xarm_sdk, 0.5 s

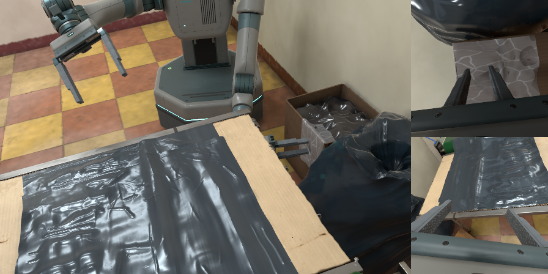R 913 -236 793, 66 42 -62, 23 -90 -37, 128. L 625 382 264, -4 100 6, 4 6 -100, 42. Camera 1804 90 1327, -77 -6 -64, 0 100 -10
right.set_servo_cartesian([912.8, -236.1, 793.2, -148.8, -43.9, -8.7])
right.set_gripper_position(850)
left.set_servo_cartesian([624.6, 381.7, 264.5, -86.8, -2.2, 2.4])
left.set_gripper_position(279)

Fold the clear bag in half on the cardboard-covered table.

right.set_servo_cartesian([912.8, -236.2, 793.3, -148.8, -43.9, -8.7])
left.set_servo_cartesian([618.3, 394.7, 291.0, -90.1, -3.3, 2.4])
